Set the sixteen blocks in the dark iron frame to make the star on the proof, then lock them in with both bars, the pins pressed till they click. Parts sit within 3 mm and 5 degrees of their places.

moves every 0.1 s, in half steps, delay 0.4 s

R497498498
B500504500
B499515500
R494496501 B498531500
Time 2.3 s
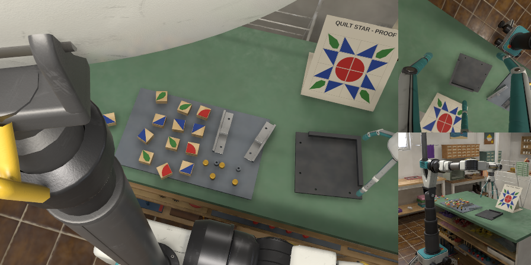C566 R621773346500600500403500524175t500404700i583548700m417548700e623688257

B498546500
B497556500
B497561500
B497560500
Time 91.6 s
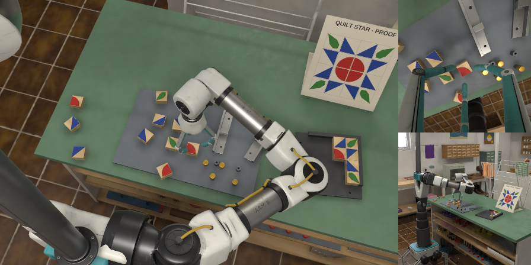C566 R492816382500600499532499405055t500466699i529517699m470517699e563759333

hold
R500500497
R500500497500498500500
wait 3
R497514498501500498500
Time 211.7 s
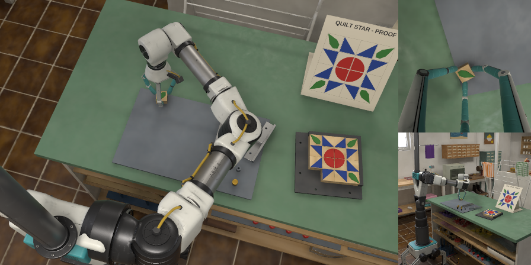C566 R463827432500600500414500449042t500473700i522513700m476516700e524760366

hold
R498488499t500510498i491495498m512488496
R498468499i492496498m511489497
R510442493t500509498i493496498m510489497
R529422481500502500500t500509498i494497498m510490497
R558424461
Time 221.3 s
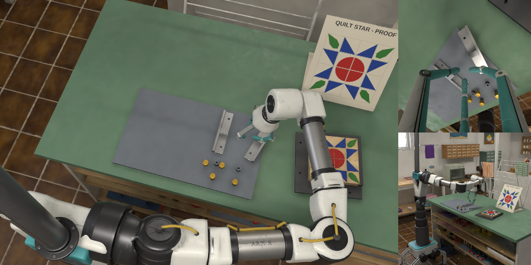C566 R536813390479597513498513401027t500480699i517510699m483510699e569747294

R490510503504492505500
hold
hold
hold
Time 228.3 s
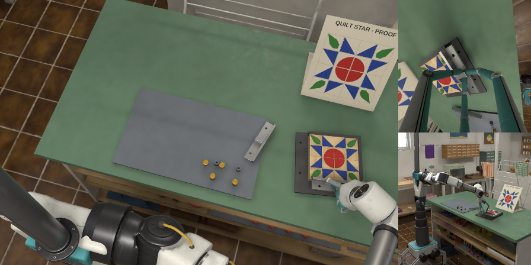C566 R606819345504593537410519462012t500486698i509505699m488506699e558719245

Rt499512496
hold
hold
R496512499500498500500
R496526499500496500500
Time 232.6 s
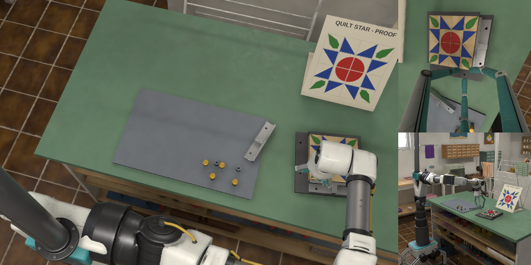C566 R586814359512597521455524414026t500481700i517510700m483509700e564724256

R444496543479456487500
R445496544481456489500
R446498542480456490500
R446496542479456492500
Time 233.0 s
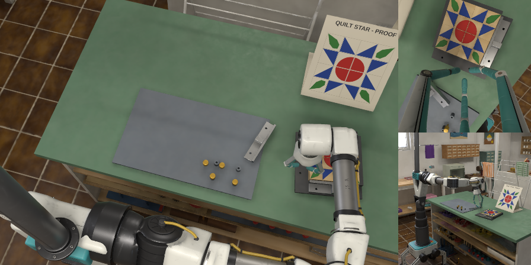C566 R579814365515598514477518404026t500481700i517510700m483509700e567731265

R446498542477456491500
R445498544477456491500e498542588
R445498541479458492500
R445496541478456493500
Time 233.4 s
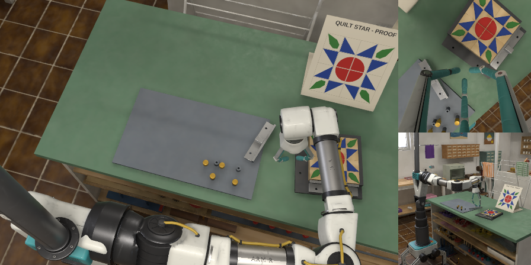C566 R570813372518598507505506400026t500481700i517510700m483509700e569741277

R445496541476456495500
R446496542476456495500
R446498542475458497500
R446498542475458497500e480506587
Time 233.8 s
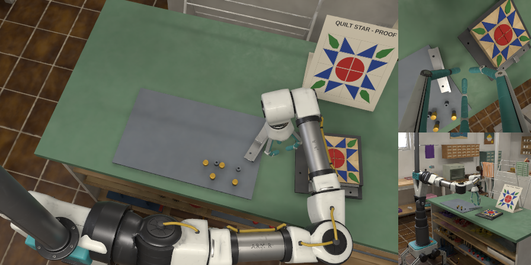C566 R562813379522597500529493405026t500481700i517510700m483509700e569749292

R445498541474456498500e481492583
R446500542474456498500e480474585
R449502539476456499500e479468579
R456508532476460499500e479466569
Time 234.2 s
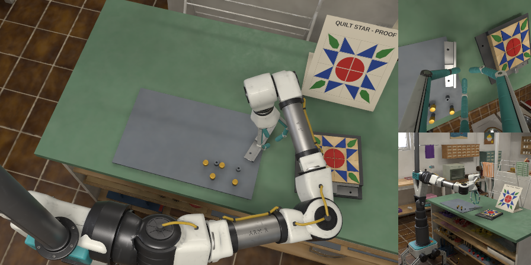C566 R554813385525596492551480416026t500481700i517510700m483509700e567754306

R468516523477462501500e482470554
R479518515482470501500e487476538
R491514506e494484518
R496508502e498488506
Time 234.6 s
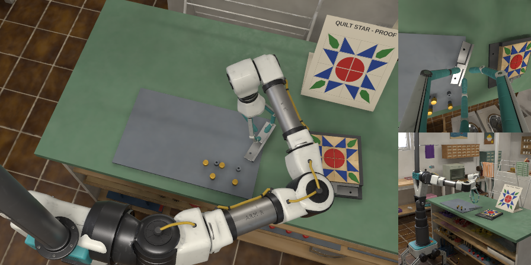C566 R546814392529594485569468435026t500481700i517510700m483509700e563751321

hold
R497500498500498500500
hold
hold
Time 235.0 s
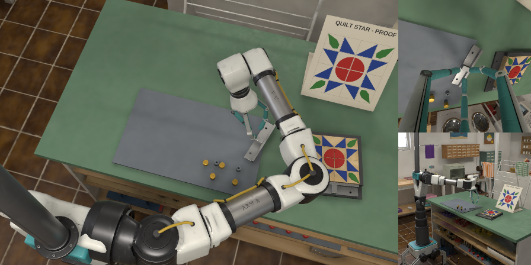C566 R543817394532593480578463450026t500481700i517510700m483509700e560747329

hold
R498496499
hold
hold
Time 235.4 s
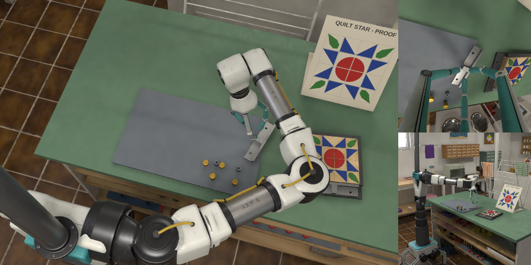C566 R543817394532593480579463451026t500481700i517510700m483509700e560746329

R500496497
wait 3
R504516495
R509534492
R514550488
R515552486t500503500i498498500m503499500
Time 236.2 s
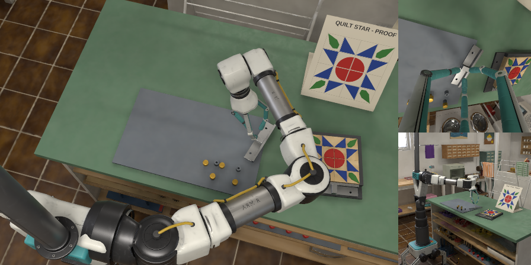C566 R543817394532593480579463451026t500481700i517510700m483509700e560746328

R511542488t500506500i496497500m505498500
R509530492i496497500m505497500
R504514495t500506500i495498500m505497500
Rt500506500i499500500m501500500
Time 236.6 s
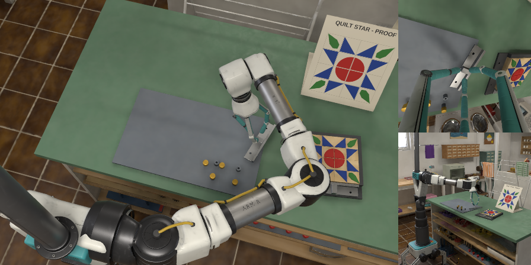C566 R545823393532593480579463451026t500481700i517510700m483509700e561747327

Rt500505498i494497497m507497497
Rt500507497i487493495m513493495
Rt500506497i486492495m515492494
Rm514494495
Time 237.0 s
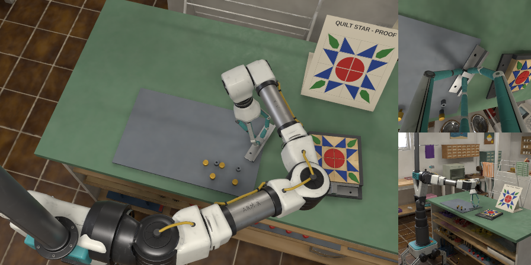C566 R546828392532593480579463451016t500487700i513507700m487507700e561749326

Ri487495495
hold
Rm514495495
R498498499i486495495
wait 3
R498480499
R500460497t500505498i486496495m515496494
R509434492500494500500
R523420485500486500500
R551428471500476500500i484496494m516495494
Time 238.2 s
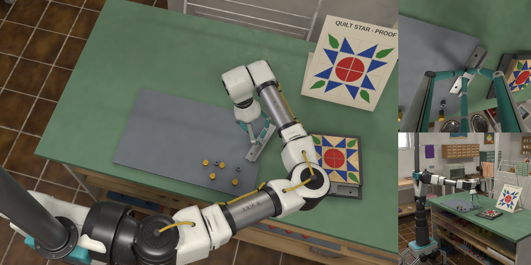C566 R547828392532593480579463451012t500490699i512506699m488506699e561749325

R578446458498470499500t500507498i483495494m518494494
R595468448498466499500t500508497i481494493m520494493
R605484445498464499500i480494492m521493492
R603494444500464500500t500508497
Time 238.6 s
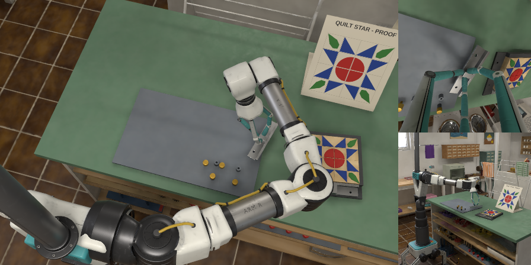C566 R548820391532593482580463453012t500491698i512506699m488507699e563746323

R599500446501464498500
R579512456501464498500t500507498i480494493m520493492
R557522467500468497500
R529524481498476499500
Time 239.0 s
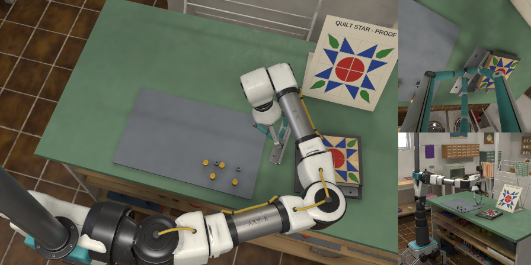C566 R563814384535593487587463469011t500491698i512506699m489507699e567742310

R512518491
hold
hold
hold
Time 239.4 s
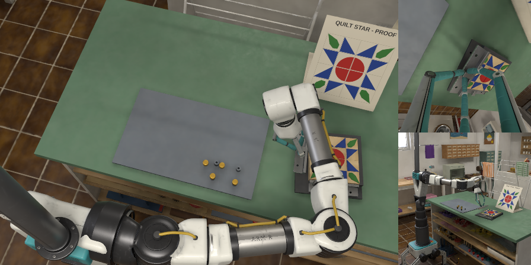C566 R577816377537593495592463486011t500491698i512507699m489507699e570741295

Rt500506498i479494492m521494492
hold
hold
hold
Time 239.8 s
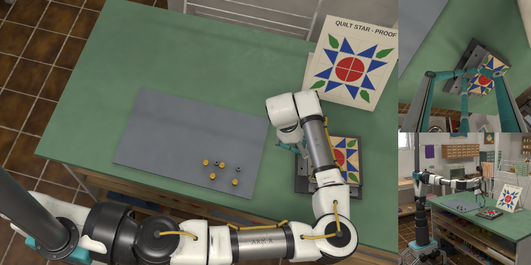C566 R579819377537593496592462492011t500491698i512507699m489507699e570741292

R497512498
R498528496500502500500
R500540497t500505498i479495492
R501542498t500505499
R501534498
R502526497m521495492
R501514498t500505498
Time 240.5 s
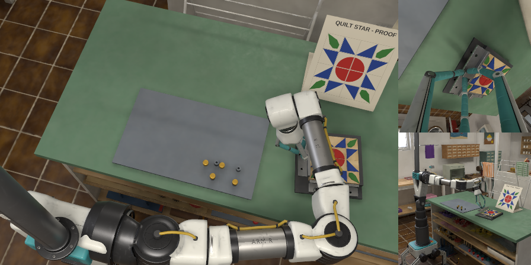C566 R579820376537593496592462492011t500491698i512507699m489507699e570741293

hold
Rt500504498i479495492
R498500499t500504499
hold
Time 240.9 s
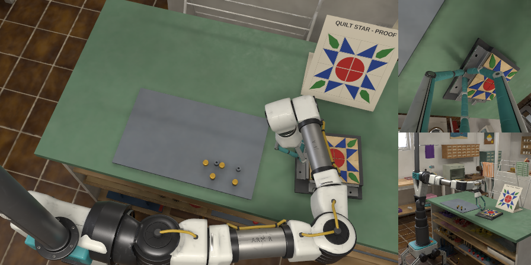C566 R580827376537593496592463491011t500491698i512507699m489507699e570743293

Rm522495492
hold
Rt500503499
Ri479495492
hold
R498496499
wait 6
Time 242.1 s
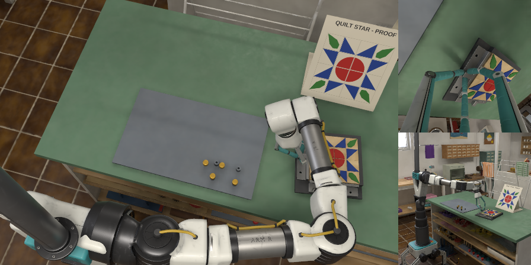C566 R580828376537593496592462491011t500491698i512507699m488507699e570743293

hold
Rt500502499i485497495m515496494
Rt500501500i496499499m505499499
Rt500499500i501500500m499500500
Rt500499500i501501500m499501500
Rt500498500i501501500m499501500
Rt500497500i501502500m499502500
Rt500494500i504503500m496503500
Rt500494501m497502500
Rt500495501i502501500m498500500
Ri500499500
R496494499t500498500i500499500
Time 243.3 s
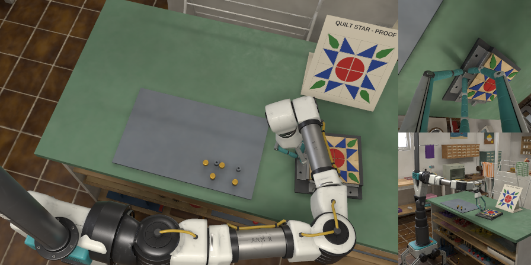C566 R580828376537593496592462491018t500487698i514509699m486509700e570743293

R490484500
R486468499t500497500i501501500m499501500
R482446497502500501500t500498500
R479430492500500503500
R454430478501500508500
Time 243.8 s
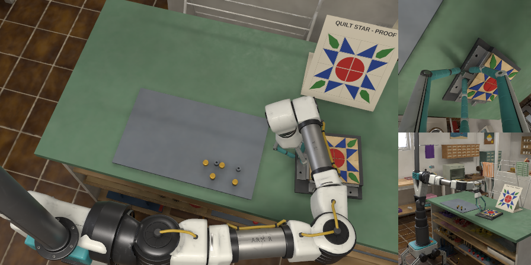C566 R580827376537593496592462491026t500481699i517510699m483510700e570743293

R426442465501500516500
R403462453503500520500
R392480448503500522500
R386492446502500524500
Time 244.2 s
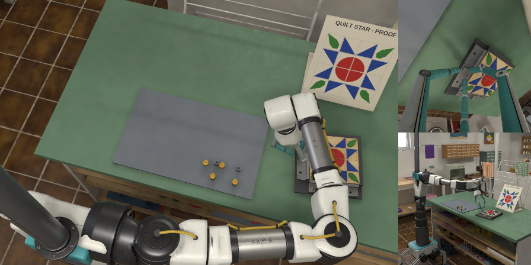C566 R577820376536593496593463491030t500479699i518511699m482511700e570741292

R384496445502500524500
R384496445501500523500
R384496445502500524500
R389496445501500526500
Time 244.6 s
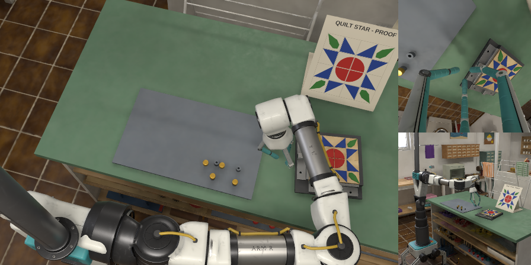C566 R562814369527596498596473491030t500479699i518511699m482511700e570739287

R396498449501500526500
R412500458501502523500
R430502466500500520500
R454506478
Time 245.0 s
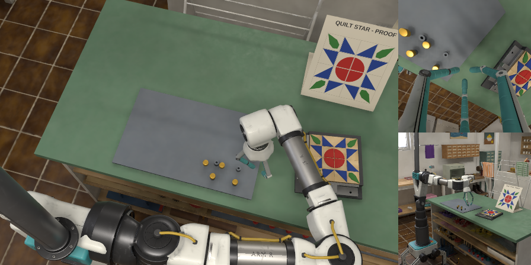C566 R543814360515599500599486491030t500479699i518511699m482511700e570739281

R475506487501500508500
R489504494
hold
hold
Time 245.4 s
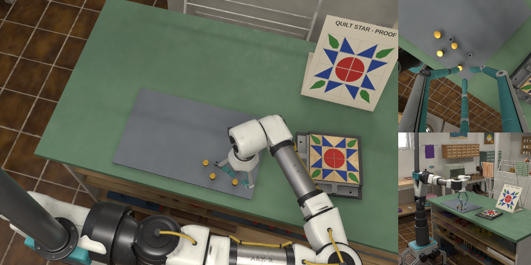C566 R528814353503600500600497491030t500479699i518511699m482511700e569738276

hold
hold
R496514499
R496530499498500499500
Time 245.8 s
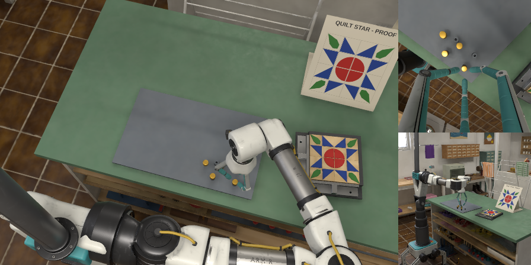C566 R527815352500600501600500490030t500479699i518511699m482511700e569738275

R496546499
R496548499t500502500i498499500m503498500
R496540499t500505500i496498500m505497500
R497528498i496498500
R498514499t500505500i496498500m505497500
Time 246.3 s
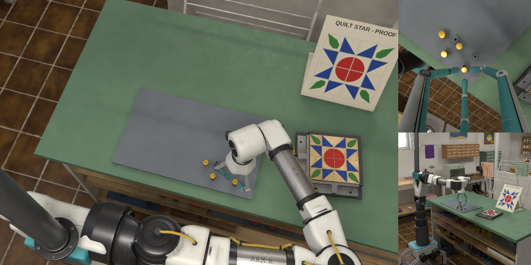C566 R526817352500600500600500490030t500479699i518511699m482511700e569738275

R498506499t500505500i496498500m505497500
Rt500505500i496498500m505497500
Rt500499500i496497500m500500499
Rt500506498i494496498m508495497
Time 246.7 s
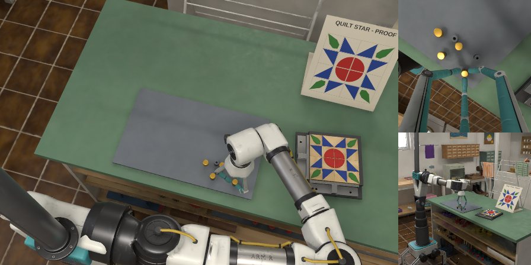C566 R526825352500600500600500490021t500483699i515509699m486508700e569739277

Rt500515494i483490492m520488491
Rt500519493i479488490m524486489
hold
Rt500517494m522486490
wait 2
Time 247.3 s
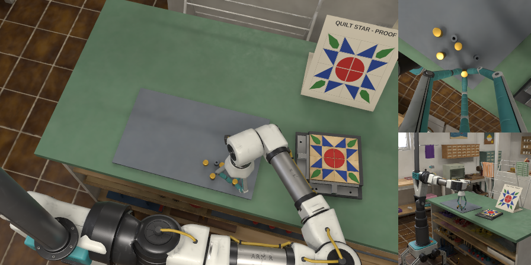C566 R526825352500600500600500490014t500486699i511507699m489507700e569740276

R498476499
R503456500
R525434496500506500500
R556430494500512500500
R593446489500518500500
R621468487500520500500
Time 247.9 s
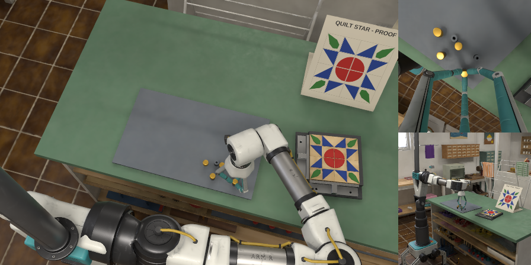C566 R526824352500600500600500490013t500487699i511507699m489507699e569739276

R637486486500520500500
R642494486500520500500e489490447
R645496485501520498500
R645496485501522498500
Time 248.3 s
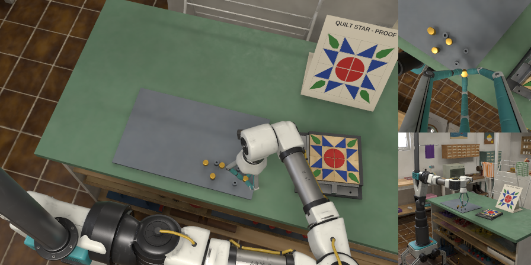C566 R536815352500600500599500484013t500487699i511507699m489507699e569736271

R646496483501522498500
R645498485500522497500
R645498485500520497500
R643498484500520497500t500518493i479486489m523485489
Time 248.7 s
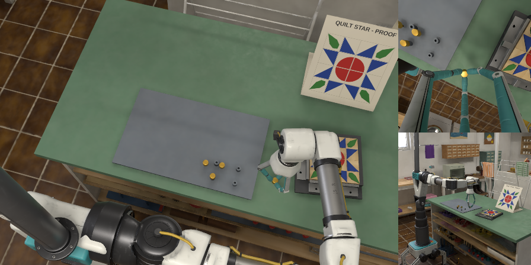C566 R560814350499600500596501473013t500487699i511507699m489507699e567734262

R643496484501522498500t500520492i476485488m526483487
R643496484501522498500t500523491i473483486m529481485
R638500485501522498500i472482485m530481484
R629510486500520497500
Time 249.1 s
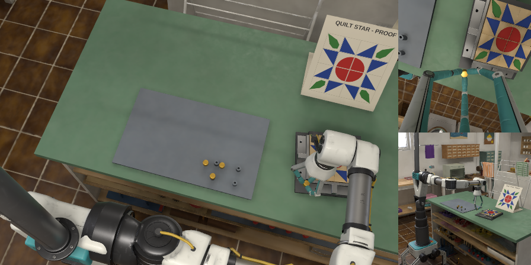C566 R584814348499600500592500461013t500487699i511507699m489507699e566734260

R601524487500520497500
R570536492500518497500
R536534494
R514524498t500520492i476485488m526483487
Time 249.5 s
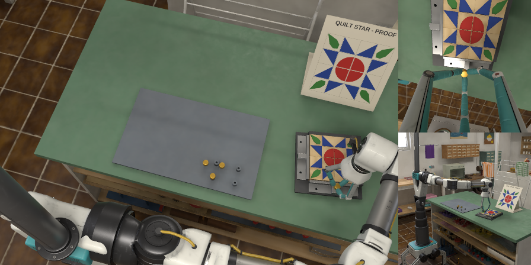C566 R607814346499600500587501450012t500487699i510507699m489506699e567735265

R504512498t500516494i481487491m521486490
hold
R497498498501502498500
R496496499
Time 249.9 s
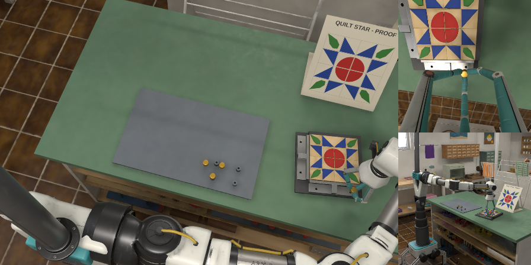C566 R619820345499600500582501443012t500487699i510507699m489506699e569737271

hold
hold
hold
hold
